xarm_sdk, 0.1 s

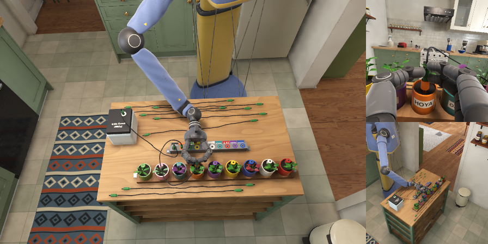R 872 -607 1010, 94 -35 3, -35 -94 3, 3, tips 0 -15 159, 15 8 162, -15 12 161. Base. Camera 1235 -769 2071, -48 15 -87, 37 93 -4
arm.set_servo_cartesian([872.5, -607.0, 1009.6, 41.4, -87.8, 118.4])
arm.set_gripper_position(14)
arm.move_thumb(0.0, -15.0, 159.1)
arm.move_index(15.2, 8.1, 161.6)
arm.move_middle(-15.2, 12.0, 160.9)
base.move(0.0, 0.0, 0.0)

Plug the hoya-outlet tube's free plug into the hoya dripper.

arm.set_servo_cartesian([872.7, -606.9, 1007.8, 41.6, -87.8, 118.2])
arm.set_gripper_position(35)
arm.move_thumb(0.0, -21.0, 159.1)
arm.move_index(15.2, 19.1, 159.6)
arm.move_middle(-15.2, 20.0, 159.9)
